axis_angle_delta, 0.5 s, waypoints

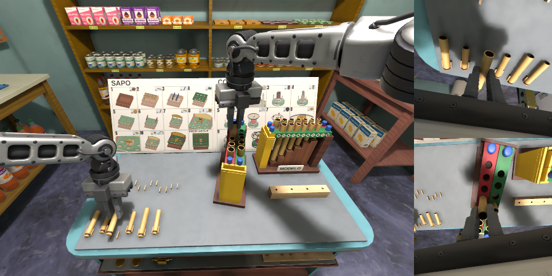R 559 -81 253, 0 0 -100, 21 -98 0, 15. L 390 268 55, -33 -1 -94, 3 -100 0, 14. Base. Head 0 39. Camera 126 0 551, 78 0 -63, 0 -100 0

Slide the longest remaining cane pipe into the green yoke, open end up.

right position: 0.0 0.0 -4.2; rotation: 0.42 -0.90 -0.13 0.1; gripper: 3.0
left position: 0.6 -5.7 6.0; rotation: 0.01 -0.99 -0.16 16.5; gripper: 1.0
base: 0.0 0.0 0.0
